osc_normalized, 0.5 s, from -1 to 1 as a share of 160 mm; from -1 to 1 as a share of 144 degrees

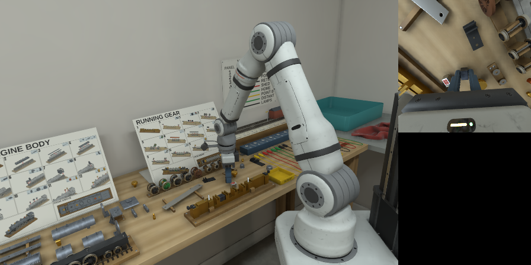R 312 -334 878, 0 0 -100, 10 -99 0, 19. Base. Camera 289 590 1403, 13 -94 -33, -99 -11 -9

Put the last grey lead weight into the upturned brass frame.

[-0.001, 0.010, 0.064, 0.000, 0.000, 0.004, 1.00, 0.000, 0.000, 0.000]
